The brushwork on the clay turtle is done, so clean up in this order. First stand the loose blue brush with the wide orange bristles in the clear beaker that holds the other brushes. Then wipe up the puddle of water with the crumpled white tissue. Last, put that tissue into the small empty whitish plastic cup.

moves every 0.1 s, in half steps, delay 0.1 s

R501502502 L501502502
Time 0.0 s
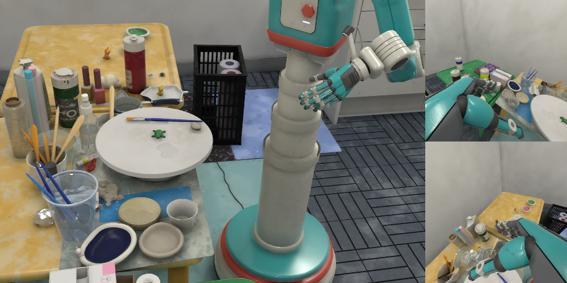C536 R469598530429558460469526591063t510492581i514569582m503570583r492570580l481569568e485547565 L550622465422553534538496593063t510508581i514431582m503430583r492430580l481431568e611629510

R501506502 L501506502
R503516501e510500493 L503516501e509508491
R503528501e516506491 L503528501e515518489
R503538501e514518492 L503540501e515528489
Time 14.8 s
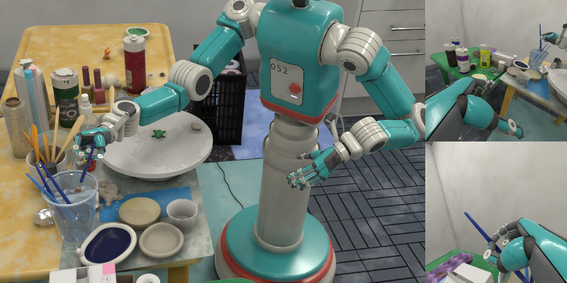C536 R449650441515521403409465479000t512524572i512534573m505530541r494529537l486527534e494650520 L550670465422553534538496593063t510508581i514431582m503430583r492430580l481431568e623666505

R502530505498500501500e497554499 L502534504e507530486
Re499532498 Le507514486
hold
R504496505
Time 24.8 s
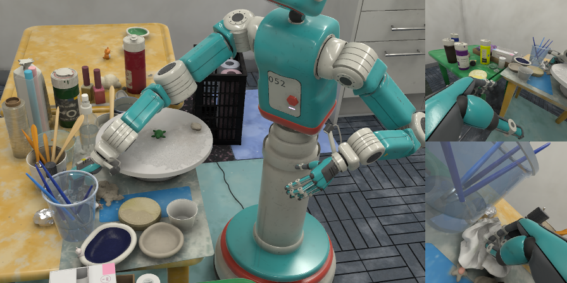C536 R435694465493595470403486480000t511527580i512536581m504529545r494527540l486526536e485654524 L550677466422553534538496593063t510508581i514431582m503430583r492430580l481431568e625672504

R507436510t501515493i502485493m500500498e471480528
R508428512r500500498l500500499e473472523
R508422514i502485492e477470521
R508430514t501516492i502484492m500501499r499501499
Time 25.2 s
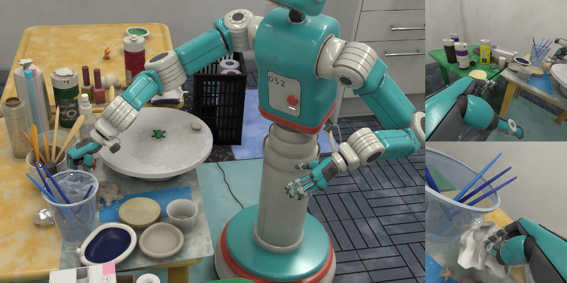C536 R436680467492595470403486480000t511527580i512536581m504529542r494527538l486527534e479650530 L550677466422553534538496593063t510508581i514431582m503430583r492430580l481431568e625672504

R508446512
R505468506l500501500
R502488505t502517492
hold
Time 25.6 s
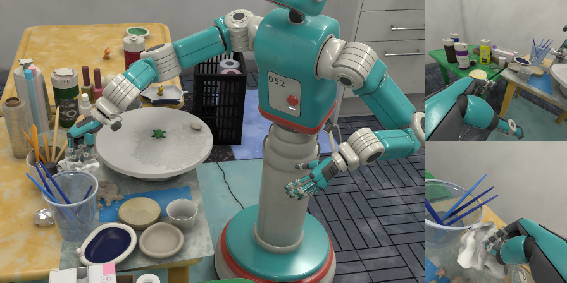C536 R437669468493595470403486480000t511527581i512536581m504530542r493528537l486527534e476647534 L550677466422553534538496593063t510508581i514431582m503430583r492430580l481431568e625672504

Ri503484491
hold
Rl500500499
R503502501
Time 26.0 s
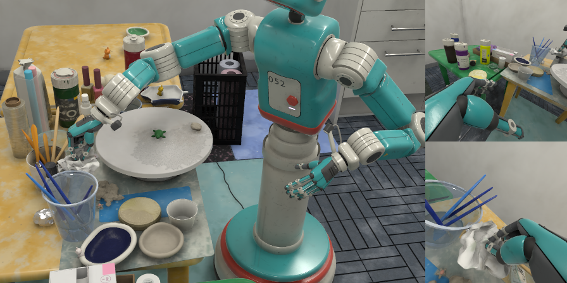C536 R437669469493595470403486480000t510527581i511536582m504530542r493528537l486527534e476646534 L550677466422553534538496593063t510508581i514431582m503430583r492430580l481431568e625672504

R502502499
R500502500
hold
hold
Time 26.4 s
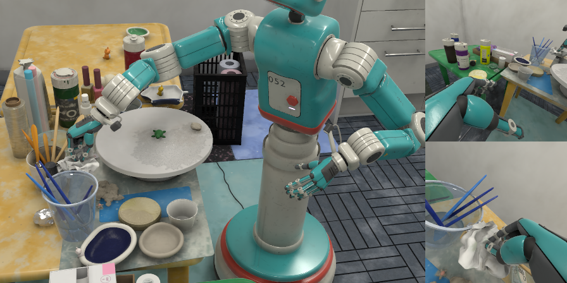C536 R437670468493595470403486480000t510527581i511536582m504530542r493528537l486527533e476646533 L550677466422553534538496593063t510508581i514431582m503430583r492430580l481431568e625672504

R515498519500490500500 L484500503490510502500t500495501i500504501m500506500r500506500l500504502
R530494537500478500500 L464496503477522503500t500488501i500512501m500512500r500512500l500509504
R545492557500464500500 L443492506465534505500t500487500i500513500m500512500r500512500
R558490571500454500500 L429490508457544506500t500490500i500510500m500512500r500512500l500508502
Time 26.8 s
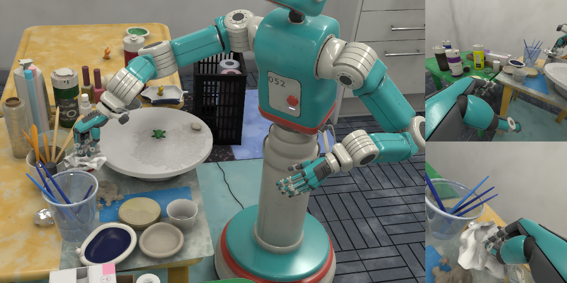C536 R440669472495595470405486472000t510527581i511536582m504530542r493528537l486527533e474648539 L546676466424555536545503589056t510502582i514436583m503436583r492436580l481436570e623672500

R566490580500448500500 L420490507453548508500t500492500m500505500r500505500l500508501
R571490585500444500500 L416490507449550509500i500504500m500505500r500505500l500507500
R571494586500440500500t502518491 L414488508449552508500t500498500i500500499m500501500
R569496585499438498500 L414486508449552508500t501490498i500506499m500504499
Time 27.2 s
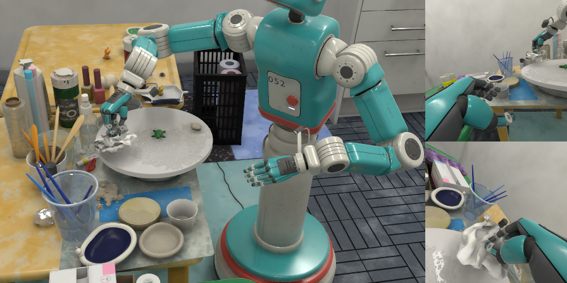C536 R456666490507595470425485435000t511527581i511536581m504530542r493528537l486527533e471646563 L527674467436566540574537557033t510490582i514447583m503447583r492447580l481447572e612674486

R565502583501438497500 L414486508449552508500t500500499i500501500m500501500
R564506581502438499500 L414488508447552508500t500491498i500506499m500504499
R562508580500438500500 L414488508448552510500t499504500i500499500m500500501
R558508577499438498500 L416486509449552509500t500503501i500499500
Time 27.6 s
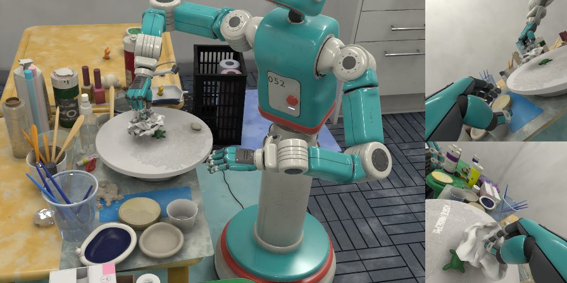C536 R470667508520595478462487408000t512527581i511536581m504530542r493528537l486527533e476635584 L508671469447577535584554507023t510484581i514451582m503450582r492448580l481448572e591673475

R553506570499442498500e532470543 L416486509449552508500t500505501m500499500
R550506563497448499500 L418494508449550508500
R539504548497460499500 L434518510461538506500
R528504533498474501500 L452542510476522504500
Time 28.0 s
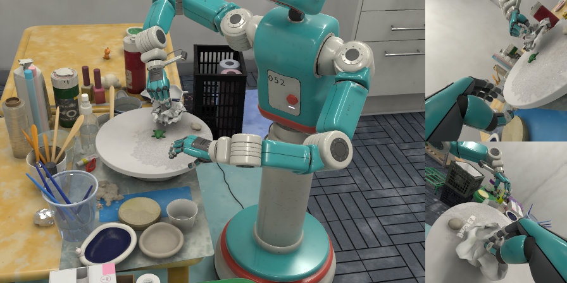C536 R481668522528595487501486401000t512527581i511536581m504530542r493528537l486527533e483626594 L490670471454586524574552457029t510489582i514449582m503450582r492448580l481448572e568664472

R514502518498486501500 L471550509488510503500
L485544507
L497528503
hold
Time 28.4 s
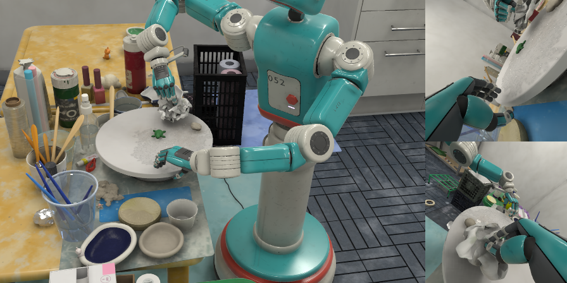C536 R484668526529595489510485402000t512527581i511536581m504530542r493528537l486527533e486626596 L484679472455587521570549448029t510489582i514449582m503450582r492448580l481448572e558662476

hold
R503502501 L503500501
hold
L503506501
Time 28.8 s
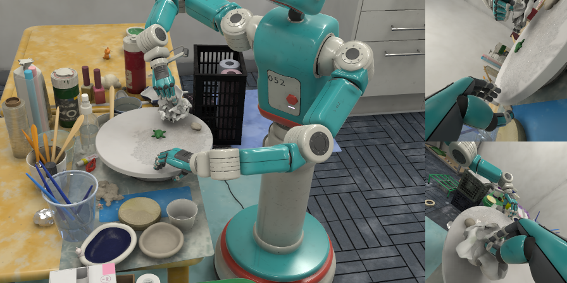C536 R484668526529595489510485402000t512527581i511536581m504530542r493528537l486527533e486626596 L484680472455587521570549448029t510489582i514449582m503450582r492448580l481448572e558662476

L503512501
L503512501
L503508503
L505506502
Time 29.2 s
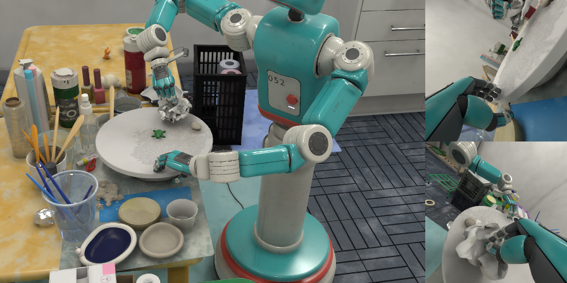C536 R484668526529595489510485402000t512527581i511536581m504530542r493528537l486527533e486626596 L484682472455587521570549448029t510489582i514449582m503450582r492448580l481448572e558663477

hold
L503504501
hold
L503504501m500501501
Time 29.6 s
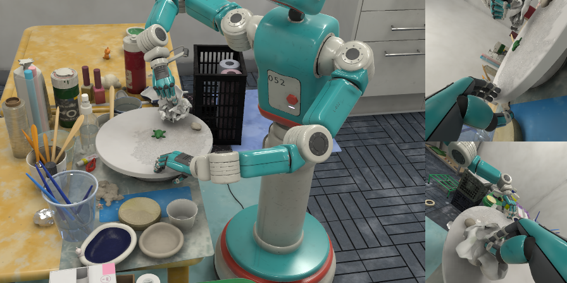C536 R484668526529595489510485402000t512527581i511536581m504530542r493528537l486527533e486626596 L484682472454586521570549448030t510489582i514448582m503448582r492448580l481448572e558663477

Li500502501
hold
R504516498503506501500
R506536495503514501500
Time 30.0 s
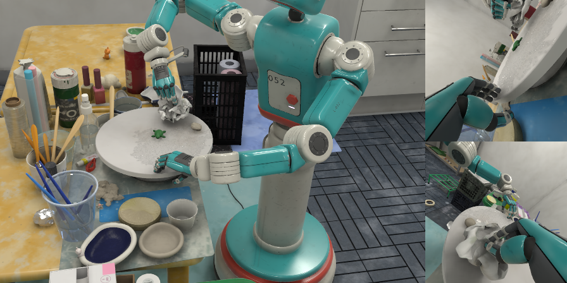C536 R484668526529595489510485402000t512527581i511536581m504530542r493528537l486527533e486626596 L484682472454586521570549448031t510489582i514448583m502448583r492448580l481448572e558663477

R507546497500512500500 Lm500502500
R504546500 Li501503499
R488532508500498500500
R469514518500496500500 Lm501503499
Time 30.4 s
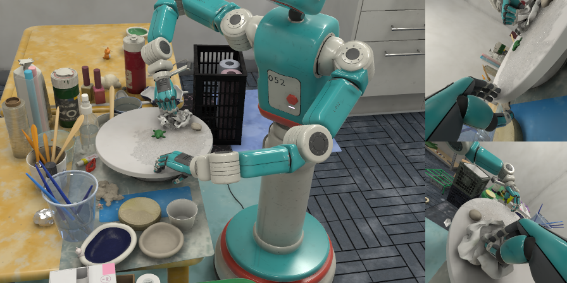C536 R485677525528595487503486401000t512527581i511536581m504530542r493528537l486527533e484627594 L484682472454586521570550448031t510489582i514448583m502448583r492448580l481448572e558663477

R455504518
R445500509 L503502503i500503500
R439500496
R440502487500502500500 L503504501
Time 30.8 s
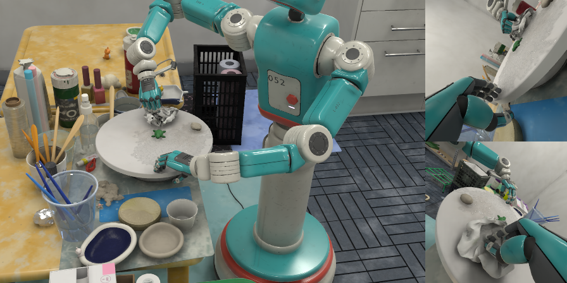C536 R473678527529595488504486401000t512527581i511536581m504530542r493528537l486527533e483629594 L484682472454586521570549448029t510489582i514450583m503450582r492448580l481448572e558663477

R447502473500506500500
R458500460501508502500
R466500449499508503500
R471500445498508501500 Li499502500m499501500
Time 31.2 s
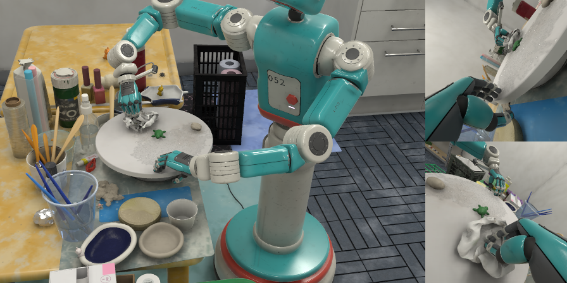C536 R462678520528595487500486401000t512527581i511536581m504530542r493528537l486527533e478634587 L484682472454586521570549448029t510489582i514449583m503450582r492448580l481448572e558663477

R480502441500508500500
R493502440500506500500 Lm499500500
R504500439501506502500
R513500442501506502500
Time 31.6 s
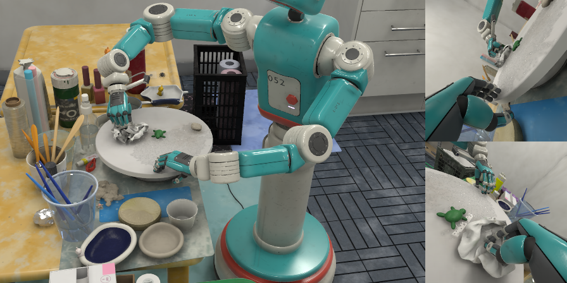C536 R458678507528595485495486401000t512527581i511536581m504530542r493528537l486527533e473639577 L484682472454586521570549448030t510489582i513449583m502449583r492448580l481448572e558663477

R525500447498508501500 Lm501501500
R533502452498510501500
R541502460500514500500 Li501503499
R549502467500516500500
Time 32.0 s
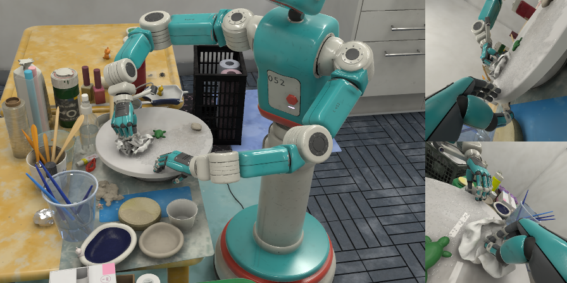C536 R463678496526595483489486402000t512527581i511536581m504530542r493528537l486527533e471642570 L484682472454586521570549448030t510489582i513449583m503449583r492448580l481448572e558663477

R551500473500518500500
R552500475500518500500 Lm500501501
R553500481500514500500
R554500493
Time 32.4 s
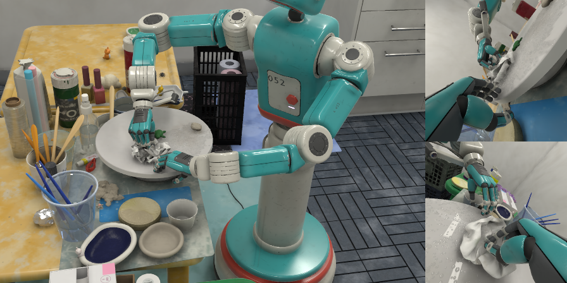C536 R474678490524595480477486404000t512527581i511536581m504530542r493528537l486527533e471642568 L484682472454586521570549448029t510489582i514450582m503449583r492448580l481448572e558663477

R554502509500500500500
R550502519500494500500 Lm500501500
R544502526500490500500 Li499502500
R540502530500490500500 Li499502501
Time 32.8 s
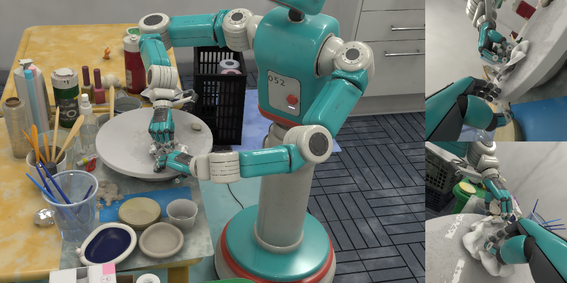C536 R485678492524595481478486403000t512527581i511536581m504530542r493528537l486527533e471643568 L484682472454586521570549448029t510489582i514450582m503449583r492448580l481448572e558663477

R534502531500490500500
R529502531500488500500 Lm500501500
R527502532500488500500 Li501502500
R527502532500488500500
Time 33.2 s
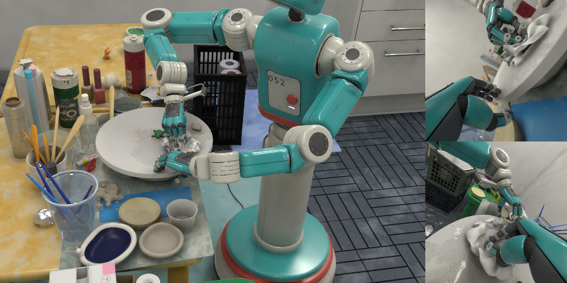C536 R491678498526595482486486402000t512527581i511536581m504530542r493528537l486527533e472641573 L484682472454586521570549448030t510489582i513449583m503449583r492448580l481448572e558663477

R529502522500490500500
R533502510
R530502493
R524502480 Li501501499m500501499
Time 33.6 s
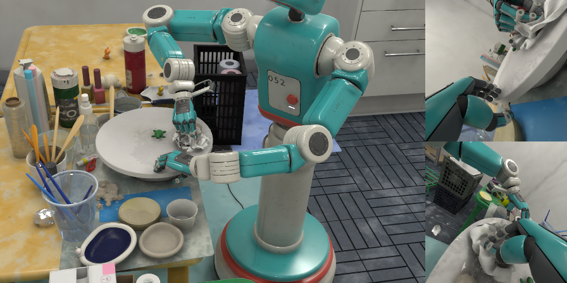C536 R497678502527595484492485401000t512527581i511536581m504530542r493528537l486527533e473640576 L484682472454586521570549448029t510489582i514450583m503449583r492448580l481448572e558663477

R509502472
R493502464e490502458
R481502458500502500500e490502458
R476500456
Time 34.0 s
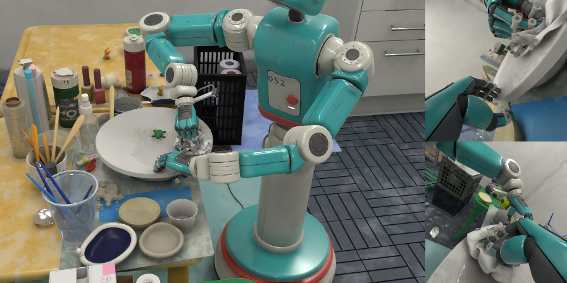C536 R498678495527595484492486401000t512527581i511536581m504530542r493528537l486527533e471643570 L484682472454586521570549448029t510489582i514449582m503450582r492448580l481448572e558663477

R476500460
R480502465
R488502477 L503502503i500502501m499500501
R496500491
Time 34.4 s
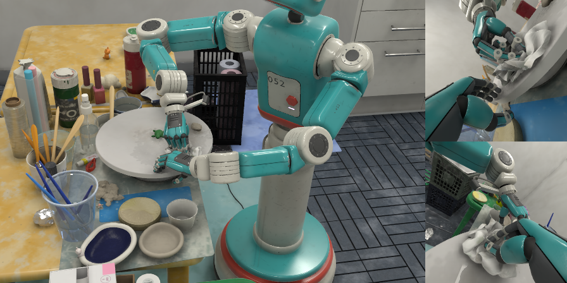C536 R493678487527595484491486401000t512527581i511536581m504530542r493528537l486527533e470644562 L484682472454587521570549448030t510489582i514449582m503449582r492448580l481448572e558664477

hold
R503502501 Li500502500
Lm501500500
hold
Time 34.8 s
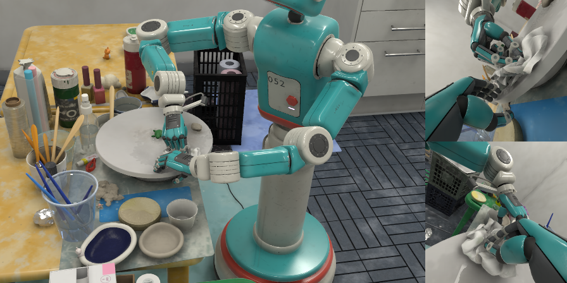C536 R492678486527595484491486401000t512527581i511536581m504530542r493528537l486527533e470644561 L484682472454587521570549448030t510489582i514449583m502449583r492448580l481448572e558664476

hold
hold
hold
Li500502499m500501499
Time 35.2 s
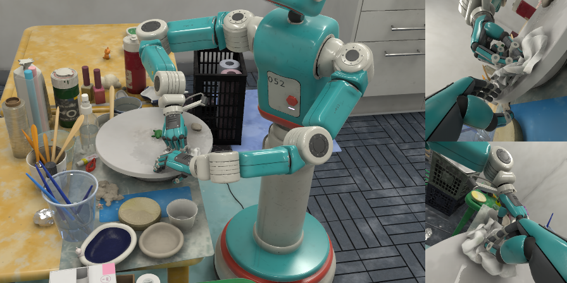C536 R492678486527595484491486401000t512527581i511536581m504530542r493528537l486527533e470644561 L484682472454587521570549448030t510489582i514449583m503449583r492448580l481448572e558664476

hold
hold
L504504500
hold
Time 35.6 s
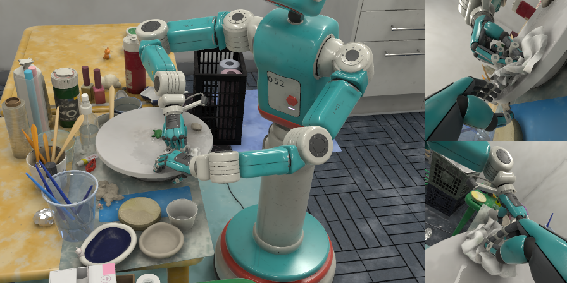C536 R492678486527595484491486401000t512527581i511536581m504530542r493528537l486527533e470644561 L484682472454587521570549448030t510489582i514449582m503449582r492448580l481448572e558664477

hold
hold
Lm500501500
R500492504504504498500
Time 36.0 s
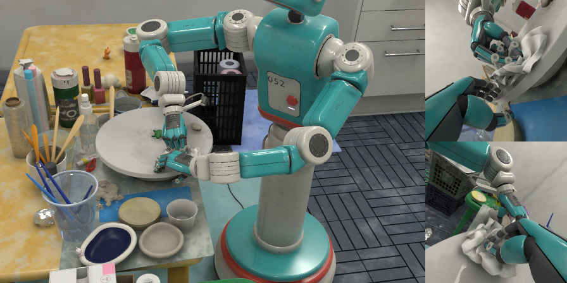C536 R492678486527595484491486401000t512527581i511536581m504530542r493528537l486527533e470644561 L484682472454587521570549448030t510489582i514448582m503449582r492448580l481448572e558664476

R494474511512510492500 Li499503500
R491466519521516484500 Lm500501501
R492468521531524475500 Li500503501
R492474521539530470500 L503504503
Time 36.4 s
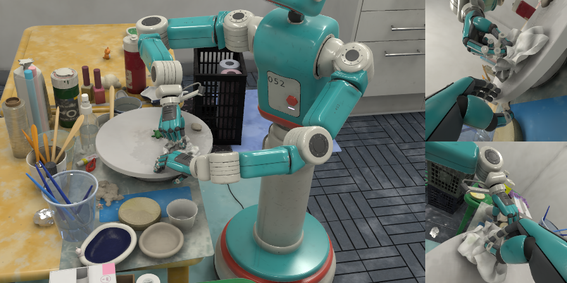C536 R490673489534594492481498402000t512527581i511536581m504530542r493528537l486527533e470641562 L484682472454586521570549448030t510489582i513449583m503448583r492448580l481448572e558664476

R492480521544534465500 Li500504500m500502500
R492486521544536465500
R492488521544536467500
R494488520544534467500 L503504501m500502500
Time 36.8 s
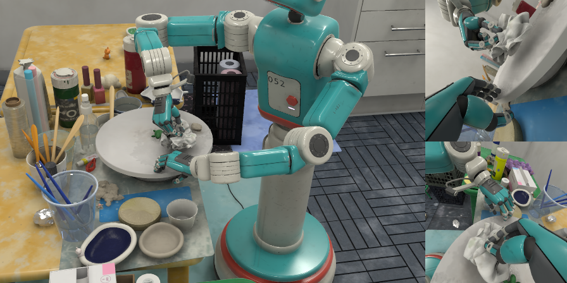C536 R489668494557582509461536415000t512526581i511536581m504530542r493528537l486527533e469639560 L484682472454586521570549448030t510489582i513449583m502449583r492448580l481448572e558664476

R494488520541532469500 Li501503500
R495490518534526474500 Li501504499
R498494514526520480500e500488489 L503502503
R500498509517512488500 Lm500502499
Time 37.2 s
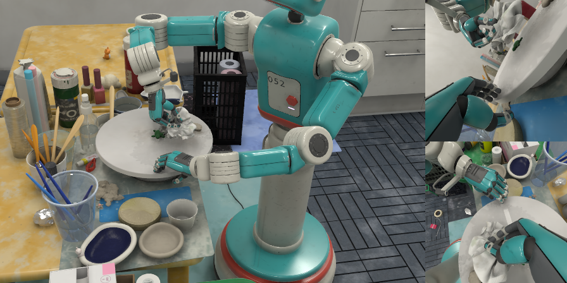C536 R487665498576563515457566439000t511526581i511535581m504530542r493528537l486527533e469637558 L484682472454586521570549448030t510489582i514449583m503449583r492448580l481448572e558663476

hold
Li500502500
hold
L503504501
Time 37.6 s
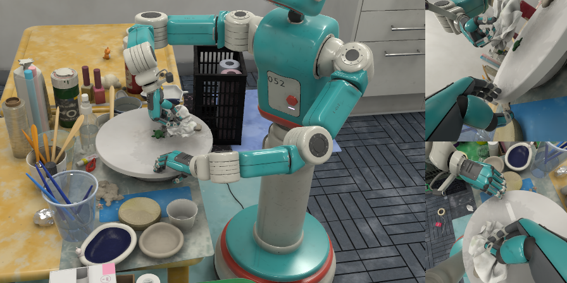C536 R487664499579560515457571444000t511526581i511535581m504530542r493528537l486527533e469636558 L484682472454587521570549448029t510489582i514450583m502450582r492448580l481448572e558663477

hold
hold
Lm501500501
L505504502i500502500
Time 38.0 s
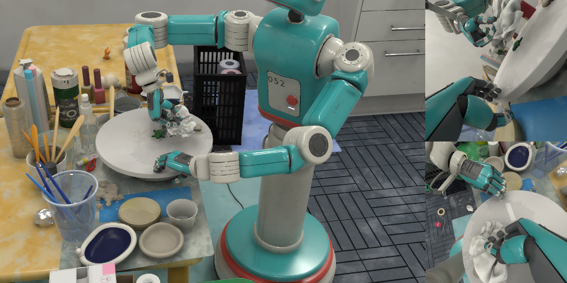C536 R487664499579560515457571444000t511526581i511535581m504530542r493528537l486527533e469636558 L484682472454586521570549448029t510489582i514450583m502450582r492448580l481448572e558663477

hold
L503504503
Lm500499500
Lm500499500
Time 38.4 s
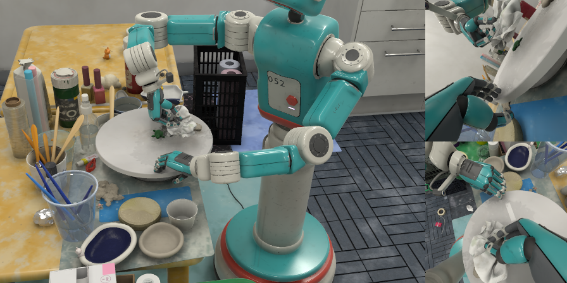C536 R487664499579560515457571444000t511526581i511535581m504530542r493528537l486527533e469636558 L484682472454586521570549448029t510489582i514449583m503450583r492448580l481448572e558663476

hold
R504502505500504500500
R506502513500514500500 Lm500501500
R505504522500524500500
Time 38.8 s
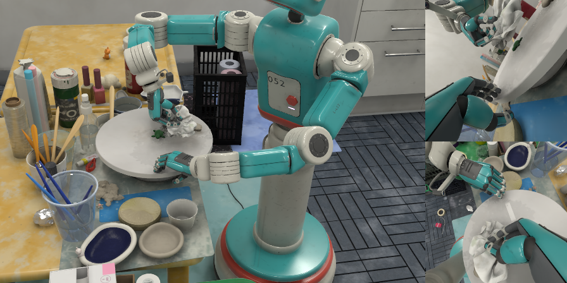C536 R487665499579560513456571445000t511526581i511535581m504530542r493528537l486527533e469636558 L484682472454586521570549448030t510489582i514449583m503449583r492448580l481448572e558663477

R508506533500536500500
R511508543500546500500
R510510548500552500500 Lm499500500
R512516547500550500500
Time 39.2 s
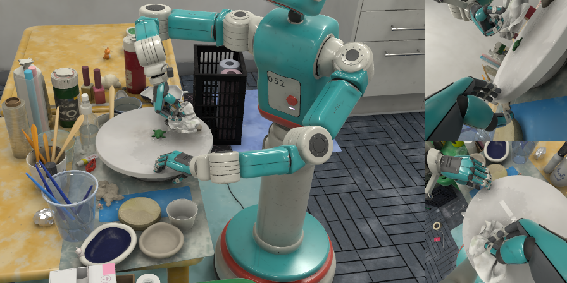C536 R489665505580560494444571457000t511526581i511535581m504530542r493528537l486527533e470636570 L484682472454586521570549448030t510489582i514449583m503449583r492448580l481448572e558663477

R510528537500542500500
R507538525500530500500
R504538514500516500500
R503534507500508500500
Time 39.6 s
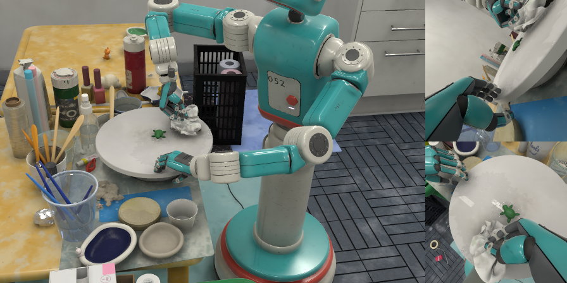C536 R490672513574559468433571477000t511526581i511535581m504530542r493528537l486527533e475635582 L484682472454586521570549448030t510489582i514449583m502449583r492448580l481448572e558663477

R502520504
R501500502
R502472499501496502500
R508454499501488502500
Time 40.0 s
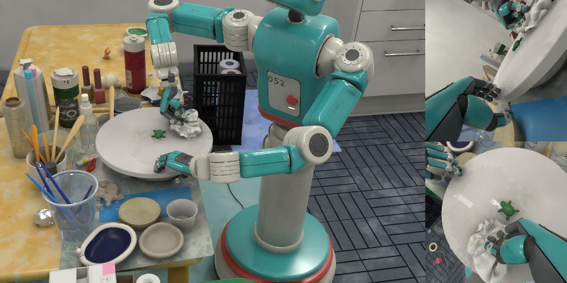C536 R490674513573559466433571479000t511526581i511535581m504530542r493528537l486527533e475636583 L484682472454586521570549448030t510489582i514449583m502449583r492448580l481448572e558663477

R531460495500466500500
R551478492500444500500
R559496491500438500500
R556512493500446500500
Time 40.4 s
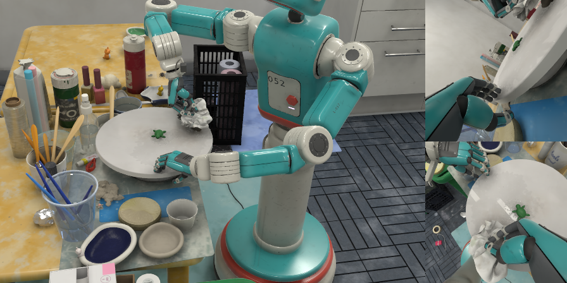C536 R497667513579560490441570460000t511526581i511535581m504530542r493528537l486527533e473635578 L484682472454586521570549448030t510489582i514449583m502449583r492448580l481448572e558663477

R536526497500466500500
R515534500500484500500
R504534500500494500500
R503528501
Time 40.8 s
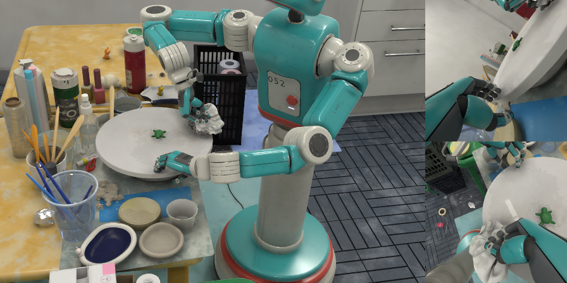C536 R503672512580560508452571448000t511526581i511535581m504530542r493528537l486527533e471638572 L484682472454586521570549448030t510489582i514449583m502449583r492448580l481448572e558663477

R503516501
R503498501
R502474499
R496460491
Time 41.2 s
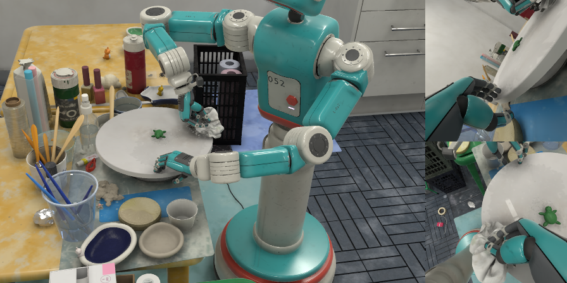C536 R504673512580560508452571448000t511526581i511535581m504530542r493528537l486527533e471639571 L484682472454586521570549448030t510489582i514449583m502449583r492448580l481448572e558663477

R483462471500496500500e492486467
R468476448500490500500
R456490432500488500500
R453498424500488500500
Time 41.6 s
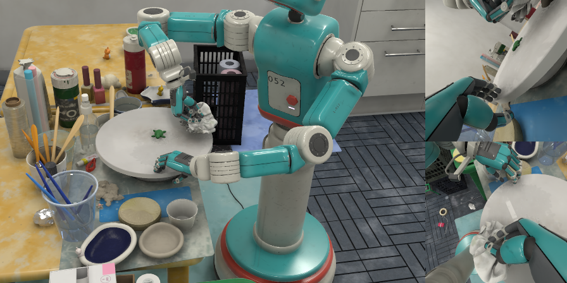C536 R499666506579560511454571446000t511526581i511535581m504530542r493528537l486527533e470637565 L484682472454586521570549448030t510489582i514449583m502449583r492448580l481448572e558663477

R458500431
R469502446
R485502472 Lm501501500
hold
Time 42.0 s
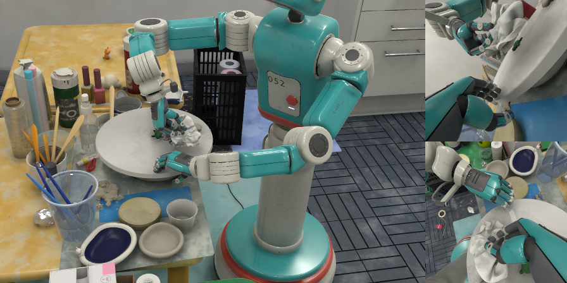C536 R490666491579560515457571444000t511526581i511535581m504530542r493528537l486527533e470638551 L484682472454586521570549448030t510489582i514449583m502449583r492448580l481448572e558663477

hold
Li500503499
hold
hold
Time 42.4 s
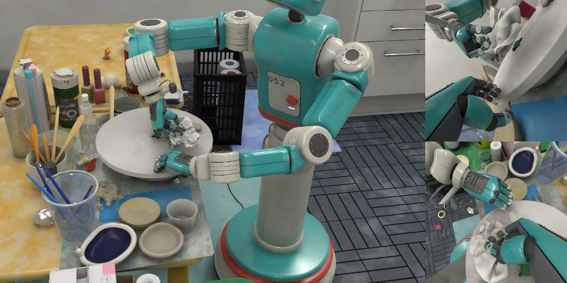C536 R489666491579560515457571444000t511526581i511535581m504530542r493528537l486527533e470638550 L484682472454586521570549448030t510489582i514449582m503449583r492448580l481448572e558663477

hold
hold
R505502517500512500500 Lm499501500
R507502536500526500500 Li500503500
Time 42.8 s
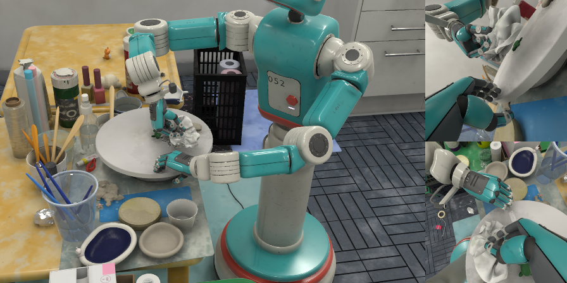C536 R489666491579560514456571445000t511526581i511535581m504530542r493528537l486527533e470638550 L484682472454586521570549448030t510489582i514449582m503449583r492448580l481448572e558663477

R508502558500540500500
R510502572500552500500 Lm500501500
R513504578500556500500
R512504571500552500500 Li501502501
